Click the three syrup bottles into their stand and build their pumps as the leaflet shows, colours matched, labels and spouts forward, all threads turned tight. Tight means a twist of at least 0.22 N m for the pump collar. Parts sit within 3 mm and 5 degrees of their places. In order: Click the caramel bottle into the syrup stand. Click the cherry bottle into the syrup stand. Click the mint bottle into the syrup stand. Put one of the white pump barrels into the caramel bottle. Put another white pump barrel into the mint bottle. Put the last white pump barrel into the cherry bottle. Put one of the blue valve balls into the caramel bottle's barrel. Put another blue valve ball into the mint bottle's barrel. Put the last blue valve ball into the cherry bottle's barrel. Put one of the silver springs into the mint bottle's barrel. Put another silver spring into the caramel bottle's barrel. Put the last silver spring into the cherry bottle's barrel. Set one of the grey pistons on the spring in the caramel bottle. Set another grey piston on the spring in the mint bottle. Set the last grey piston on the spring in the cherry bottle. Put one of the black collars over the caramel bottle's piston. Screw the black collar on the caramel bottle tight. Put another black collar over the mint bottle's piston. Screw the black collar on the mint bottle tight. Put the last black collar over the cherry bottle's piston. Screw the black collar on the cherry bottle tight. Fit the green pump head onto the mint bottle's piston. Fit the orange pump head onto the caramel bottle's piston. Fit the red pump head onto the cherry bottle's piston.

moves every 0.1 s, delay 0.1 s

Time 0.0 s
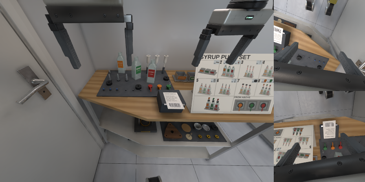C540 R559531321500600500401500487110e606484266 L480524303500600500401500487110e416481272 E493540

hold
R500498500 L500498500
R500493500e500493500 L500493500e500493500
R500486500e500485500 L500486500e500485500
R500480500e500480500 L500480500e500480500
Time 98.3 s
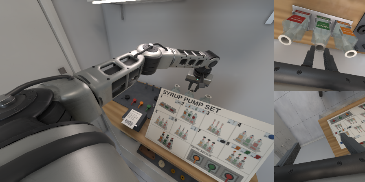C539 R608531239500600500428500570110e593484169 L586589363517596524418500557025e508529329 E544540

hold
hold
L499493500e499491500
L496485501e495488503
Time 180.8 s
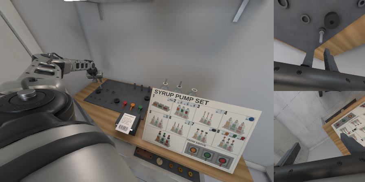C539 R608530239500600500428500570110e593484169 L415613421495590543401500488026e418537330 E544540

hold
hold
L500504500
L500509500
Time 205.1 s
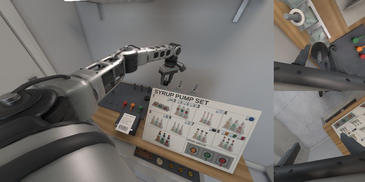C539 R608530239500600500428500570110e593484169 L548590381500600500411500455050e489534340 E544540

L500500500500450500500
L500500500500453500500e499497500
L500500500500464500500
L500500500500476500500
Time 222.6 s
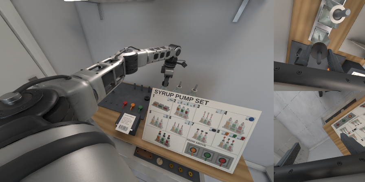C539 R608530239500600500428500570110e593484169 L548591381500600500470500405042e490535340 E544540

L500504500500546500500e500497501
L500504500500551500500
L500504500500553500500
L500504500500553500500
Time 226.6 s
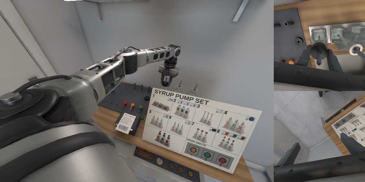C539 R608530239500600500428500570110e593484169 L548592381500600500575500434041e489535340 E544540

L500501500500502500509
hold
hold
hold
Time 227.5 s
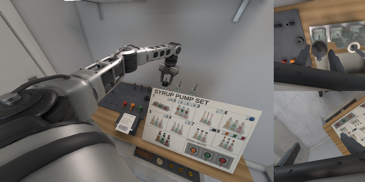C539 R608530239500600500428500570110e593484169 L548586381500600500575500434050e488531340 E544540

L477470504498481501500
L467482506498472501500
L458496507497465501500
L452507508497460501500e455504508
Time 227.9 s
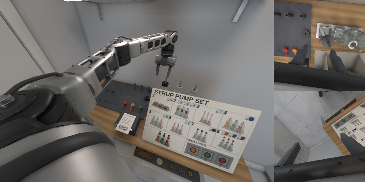C539 R608530239500600500428500570110e593484169 L536575383499600498593500462058e475528344 E544540

L450515509496458501500e455505505
L451518509496458500500
L452519509497458499500
L452519509497458499500
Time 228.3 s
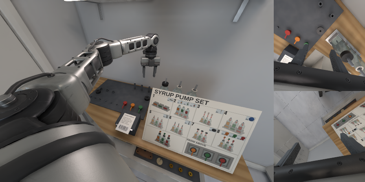C539 R608530239500600500428500570110e593484169 L514582387502600493597500526058e455531345 E544540

L452520509497458499500
L452520510497458498500
L452520510498458498500e461502489
L452519510498459498500
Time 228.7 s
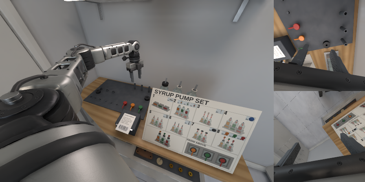C539 R608530239500600500428500570110e593484169 L493591391510599493561500579058e437534341 E544540

L453519511498459497500
L452520511499458497500
L451519512500458497500
L451519512500459497500
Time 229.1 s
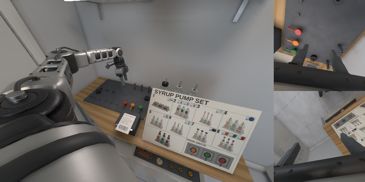C539 R608530239500600500428500570110e593484169 L474599395516599498509500600058e426535336 E544540

L451519512501459497500
L451519512502458497500
L451519512502458498500
L450520512502459498500
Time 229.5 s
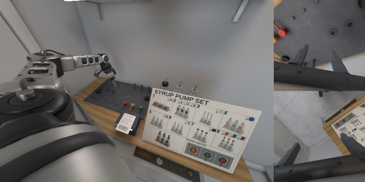C539 R608530239500600500428500570110e593484169 L452607401518598511447500585058e416535329 E544540

L449520512502459498500
L449519511503458499500
L449519511503459499500
L452518510503462499500
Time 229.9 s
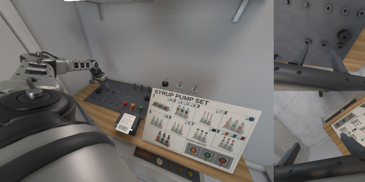C539 R608530239500600500428500570110e593484169 L426617406507596525404500529058e413536327 E544540

L466513507502472500500
L479508504501483501500
L489504502501491501500
L494502501501495500500
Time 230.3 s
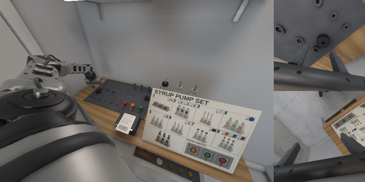C539 R608530239500600500428500570110e593484169 L413622409498596529400500493058e415538328 E544540

hold
L499501500
hold
L500500500
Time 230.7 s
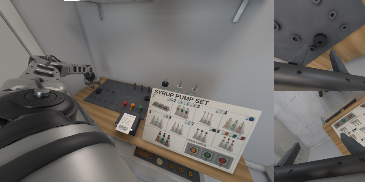C539 R608530239500600500428500570110e593484169 L412622409497596529401500488058e415538328 E544540

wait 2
L500505500
L500512500
L501518500
L501521501
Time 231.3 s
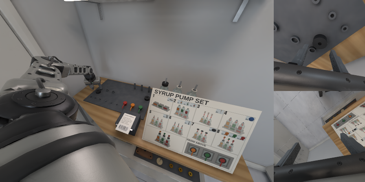C539 R608530239500600500428500570110e593484169 L412626409497596529401500489058e417540330 E544540

L501517501
L500510500e507503504
hold
L500500500
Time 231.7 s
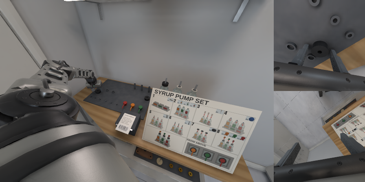C539 R608530239500600500428500570110e593484169 L412632409497596529401500489058e420543331 E544540

hold
L500500500500500500479
hold
hold
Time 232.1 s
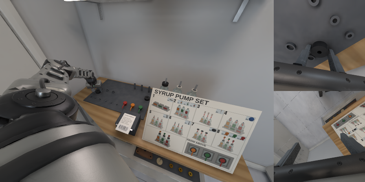C539 R608530239500600500428500570110e593484169 L412632409497596529401500489041e420543332 E544540

hold
hold
L500500500500500500493
hold
L500500500500500500504
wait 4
L501493500
L503483500
L509473498
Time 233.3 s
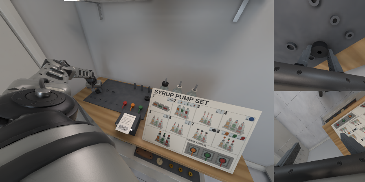C539 R608530239500600500428500570110e593484169 L412631409497596529401500489042e420542331 E544540

L518468496500501500500
L527468494
L535472493499501500500
L541476493500502500500
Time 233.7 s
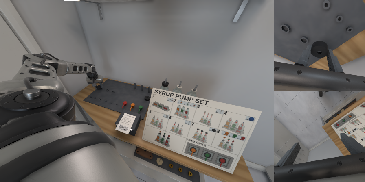C539 R608530239500600500428500570110e593484169 L420618408497595530401500490042e413535327 E544540

L544478492500502500500
L545479491500502500500
L545479491499502500500
L546479491499502500500
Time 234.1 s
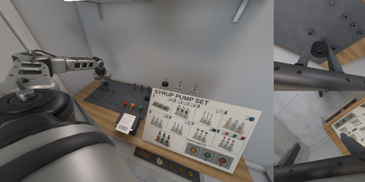C539 R608530239500600500428500570110e593484169 L439608404497595530400500492042e411534325 E544540

L546479491500502500500
L545478491500502499500
L545478491500503499500
L545479492
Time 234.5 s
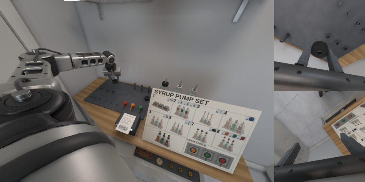C539 R608530239500600500428500570110e593484169 L459598400499596530400500495042e415534329 E544540

L545479491500502500500
L545479491499502500500e522497515
L545478491499502500500e525495516
L545478491500502500500
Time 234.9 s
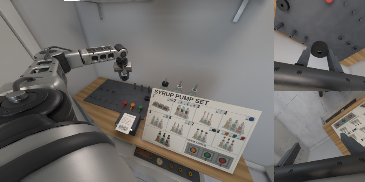C539 R608531239500600500428500570110e593484169 L482587396500596529400500499042e426533336 E544540

L545479491500502500500
L544479492500502500500
L541481492500502500500
L530486494
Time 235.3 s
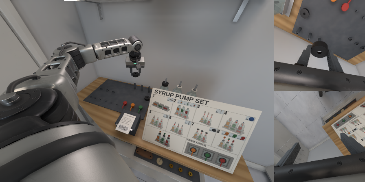C539 R608530239500600500428500570110e593484169 L501577392501596529400500502041e440531342 E544540

L517492497500501500500
L508495499
L505497499
hold
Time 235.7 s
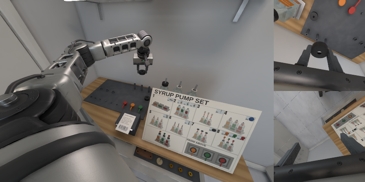C539 R608530239500600500428500570110e593484169 L509574391501596529400500503041e444530343 E544540

hold
hold
B500500499
B500500491
B500500476
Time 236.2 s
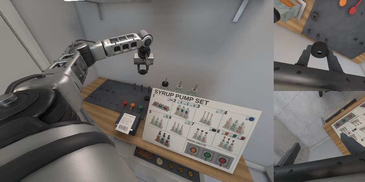C539 R608530239500600500428500570110e593484169 L509574391501596529400500503041e444530343 E544540

L502500499 B500500460
R501500498 B500500447
B500500438
L501500500 B500500434
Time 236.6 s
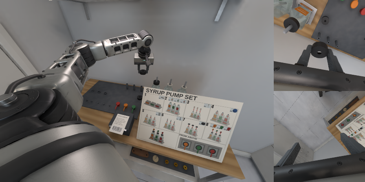C539 R608530239500600500428500570110e592484166 L509574390501596529400500503041e448530344 E544540

B500500435
B500500442
B500500452
B500500466
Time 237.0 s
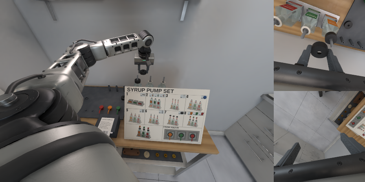C539 R608530239500600500428500570110e592484167 L510574390501596529400500503041e447530344 E544540

R499500501 L498500501 B500500483
hold
R499500502 L498500500
R500500501
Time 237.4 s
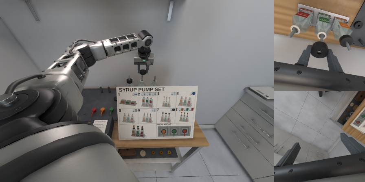C539 R608530239500600500428500570110e593484169 L509574391501596529400500503041e444530343 E544540

hold
hold
hold
hold
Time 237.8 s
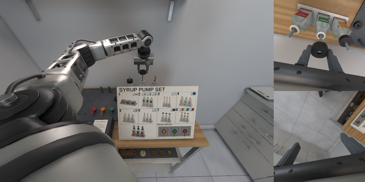C539 R608530239500600500428500570110e593484169 L509574390501596529400500503041e444530343 E544540

L503501497
L507503494500501500500
L508503494
L506502495
L504502497
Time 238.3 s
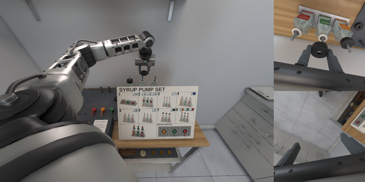C539 R608530239500600500428500570110e593484169 L512575388501596529400500504041e446531343 E544540

L502501498
L501501499
hold
L500500500
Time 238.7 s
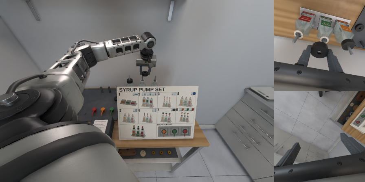C539 R608530239500600500428500570110e593484169 L513575388501596529400500504041e446531343 E544540

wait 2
L496500502
L493500504500501500500
L492500505
L494500504
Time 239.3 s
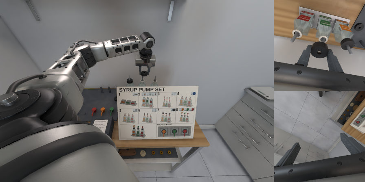C539 R608530239500600500428500570110e593484169 L511575389501596529400500505041e444531343 E544540

L496500502
L497500502
hold
hold
